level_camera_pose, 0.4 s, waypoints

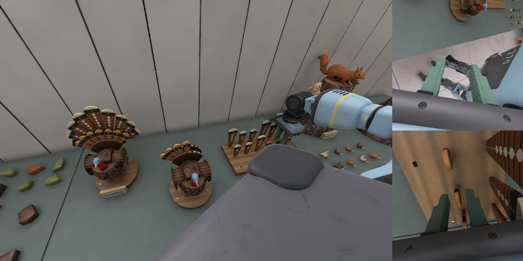R 398 507 505, 0 100 0, -27 0 96, 26. L -355 171 -60, 54 71 45, 84 -48 -24, 37. Base. Head -40 42. Camera 581, 0 66 75, 100 0 0
R600627376500600500473500596026 L411543235554571545584452476037 B500500500 E500500

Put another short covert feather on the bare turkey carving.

hold
